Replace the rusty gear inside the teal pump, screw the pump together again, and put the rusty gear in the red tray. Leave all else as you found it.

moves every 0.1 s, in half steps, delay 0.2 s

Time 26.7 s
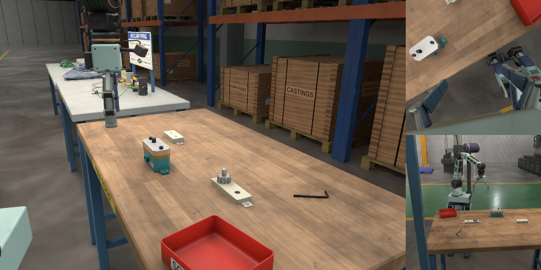C518 R445554446500600500520500402138e409460369

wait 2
B500503500
B500505500
B499508500
B499510500
B499513500
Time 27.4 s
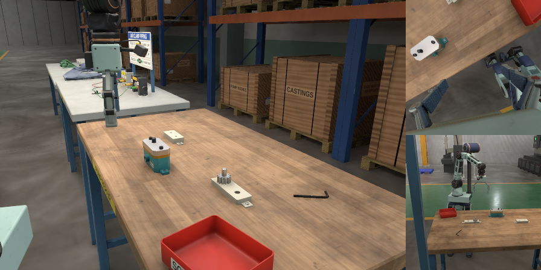C518 R444554447500600500520500402138e409460370

B499515500
B498518500
B498520500
B498522500
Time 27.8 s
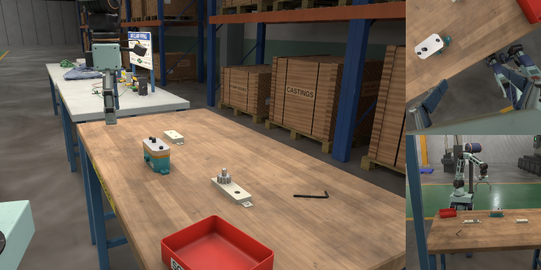C518 R443554453500600500520500402138e408460375

B498524500
B498526500
B498528501
B498530501
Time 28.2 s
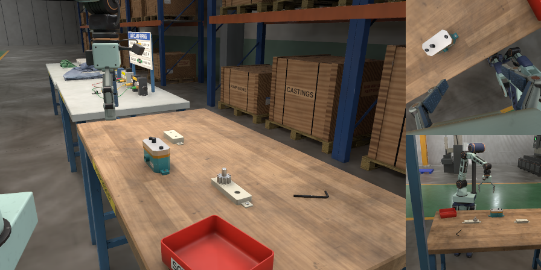C518 R440554462500600500520500402138e405460384

B497532500
B497533500
B497534500
B497536500
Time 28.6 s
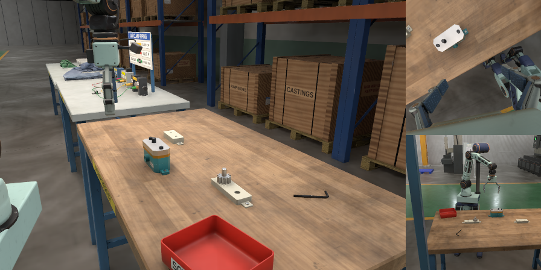C518 R436554475500600500520500402138e401460396

B497537500
B497538500
B497538500
B497539500
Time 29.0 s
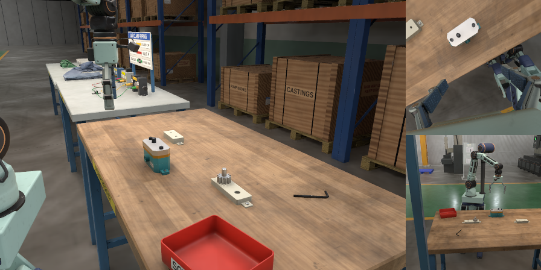C518 R431554490500600500521500402138e397460411

B497540501
B497540501
B497540500
B496540500
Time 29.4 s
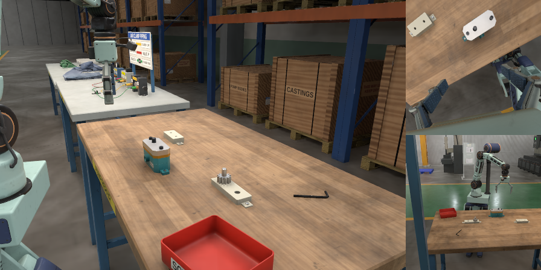C518 R426554507500600500521500402138e392460428

B496539500
B497539500
B497538500
B497538501
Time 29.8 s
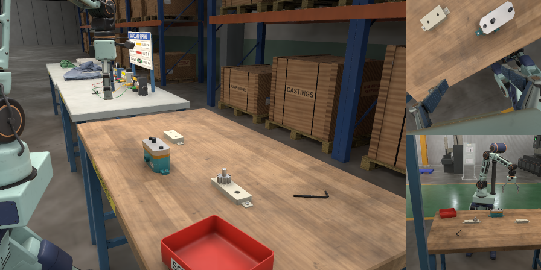C518 R421554524500600500521500402138e387460445

B497538501
B497536500
B497535500
B497534500
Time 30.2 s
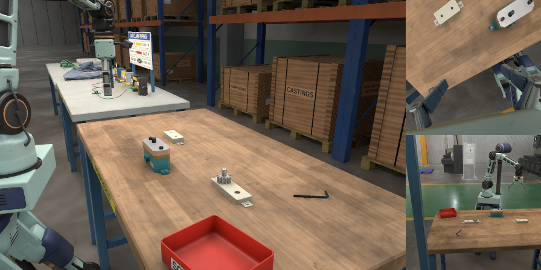C518 R416554540500600500521500402138e382460461

B497532500
B498530500
B498529500
B498527500
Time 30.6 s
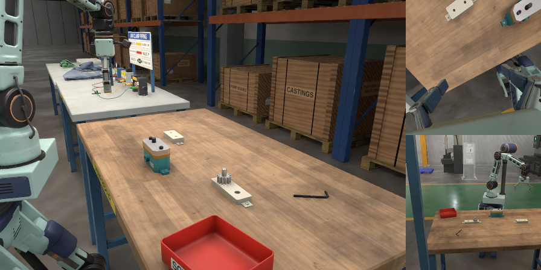C518 R412554554500600500521500402138e378460475

B498525500
B498523500
B498521500
B498518500
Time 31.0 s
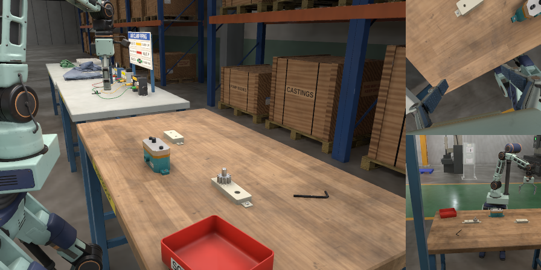C518 R409554565500600500521500402138e374460486

B499516501
B499514500
B499512500
B499509500
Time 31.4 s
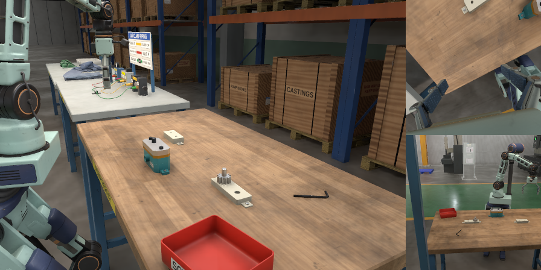C518 R406554572500600500521500402138e372460494

B499506500
B500504500
hold
hold
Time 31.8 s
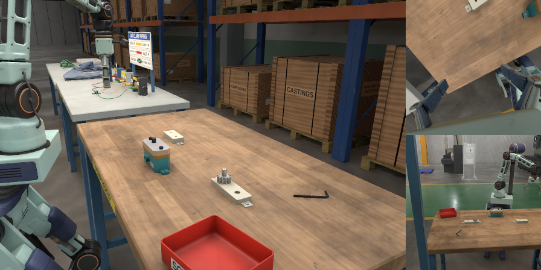C518 R405554576500600500521500402138e371460498

hold
hold
hold
R532494489500498497460
R565486477502496493460
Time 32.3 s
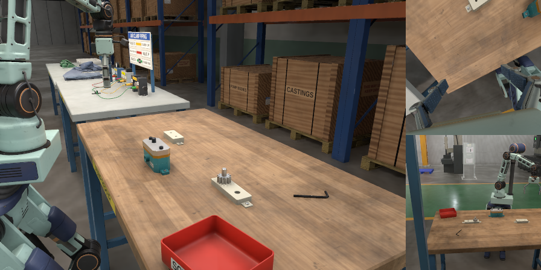C518 R405554576500600500521500402138e371460499

R593480468503494490460
R608478464502494489460
R614478462503494488460
R617478460502492486460
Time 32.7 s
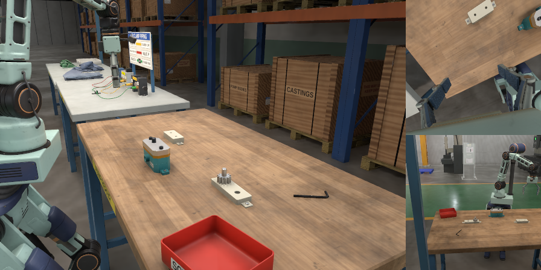C518 R418551572504600502524501403120e372460497

R613478461502492486460
R616478461503494488460
R616476461505494486460
R617476460505492486469
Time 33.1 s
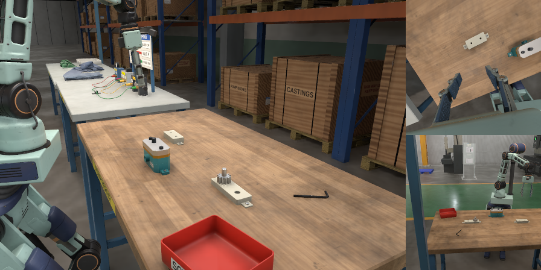C518 R443547564513599504529500404063e375460497

R616476461505492486500
R611478462504494485500
R610478463505494486500
R605478464503494488500
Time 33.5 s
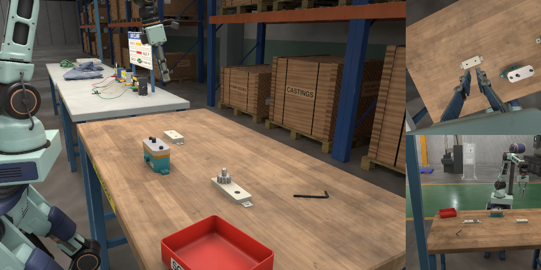C518 R469541555521597509534501406018e382462500

R587482470503494490500
R558488481502496493500
R537492490502498493500
R522496493
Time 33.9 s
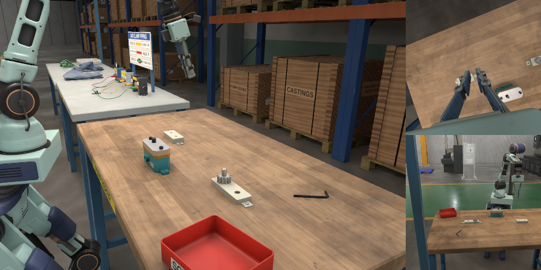C518 R491537547528595512539500408018e391465503

hold
hold
hold
R500500500
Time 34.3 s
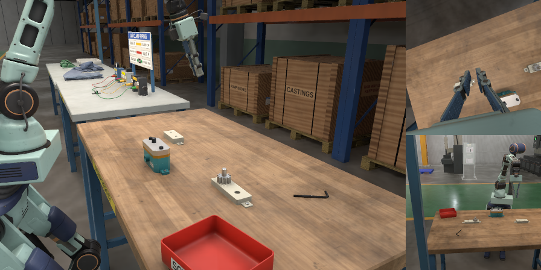C518 R496536546531594514540500408018e394466503

hold
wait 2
R516512475500504500500
R534526449500508500500e515506504
R552540426500514500500
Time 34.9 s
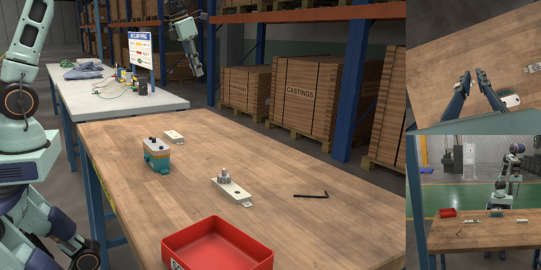C518 R497536545531594514539500408018e393466503

R560546413500516500500
R565550404500518500500
R565550404500518500500
R564548405500518500500
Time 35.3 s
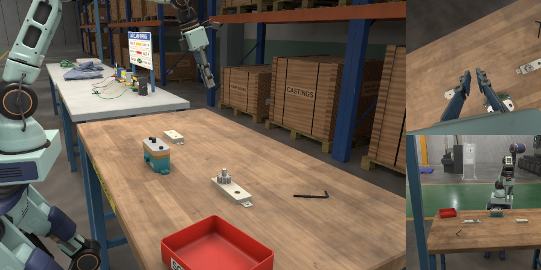C518 R508545528532594510529500404018e399468503

R562546406500516500500
R564550405497518500500
R565550407497518500500
R565550404500518500500
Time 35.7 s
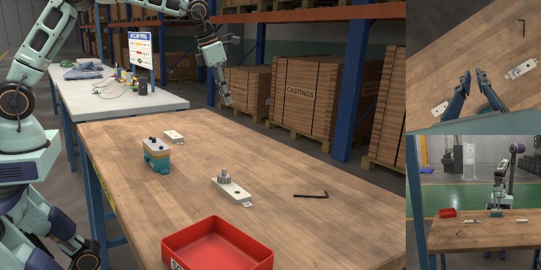C518 R522556507532595506517501401018e412474501

R564548402500518500500
R563548408499516498500
R565552409499516496500
R561552412500514493500
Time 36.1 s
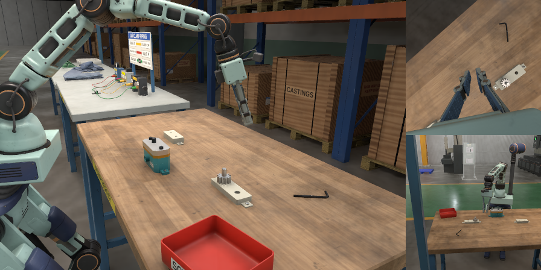C518 R536566486531595501503500400018e426484496

R556550418498512491500
R549548431500508490500
R546546438499506488500e529544476
R545546436498506487500
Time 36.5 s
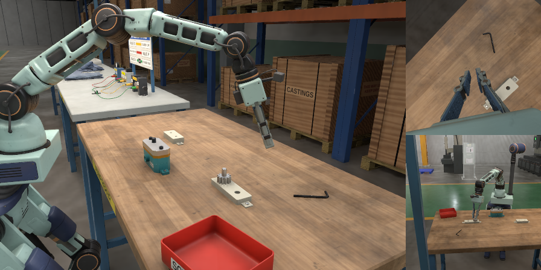C518 R549578468535594498493500400018e439497488

R544548439498504484500
R543548440498504484500
R540548443498504484500
R534540455498502487500
